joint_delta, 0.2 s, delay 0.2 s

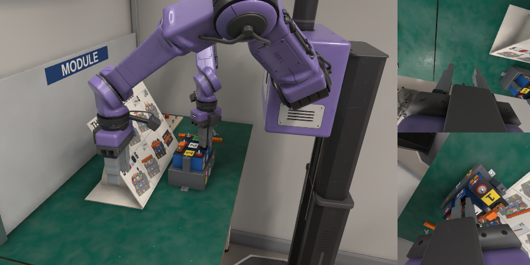R joints 119 8 53 124 -65 -57 -19, 305 -6 935, 0 0 -100, 67 74 0, 10. L joints 149 43 11 110 -39 -63 43, 467 337 1013, 0 0 -100, -3 -100 0, 46. Torso joints 821. Base. Camera 195 943 1435, 12 -89 -44, -99 -15 3

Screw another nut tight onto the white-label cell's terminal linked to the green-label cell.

R568440456482564590901497 L500500500499501499500500 B500500500
